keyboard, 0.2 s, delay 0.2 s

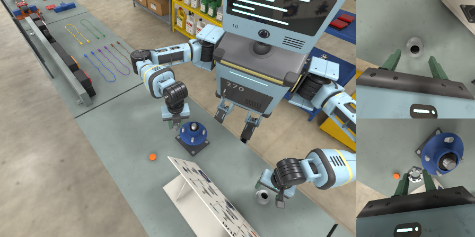R -11 719 502, -1 100 -1, 99 1 15, 35. L 366 809 238, 1 100 0, -84 1 54, 73. Base. Camera 882, 0 80 60, 100 0 0

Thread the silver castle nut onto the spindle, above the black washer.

R> d11 r6 w4 q3 x35
